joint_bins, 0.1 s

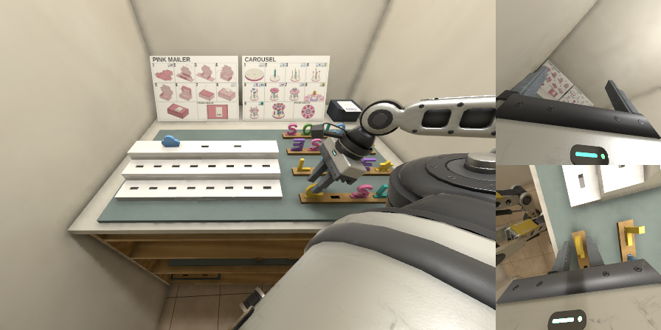R joints 67 126 -84 139 104 -56 -44, 219 -370 90, 21 27 -94, 79 -61 0, 28. L joints 142 22 -62 56 89 -73 53, 457 84 763, 83 -54 -14, -38 -74 56, 110. Torso joints 379. Base. Head -38 44. Camera 104 -50 436, 57 -44 -69, -62 -79 0

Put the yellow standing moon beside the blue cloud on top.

126 126 123 127 123 133 128 66 128 128 128 128 128 128 128 255 128 128 128 128 128 128
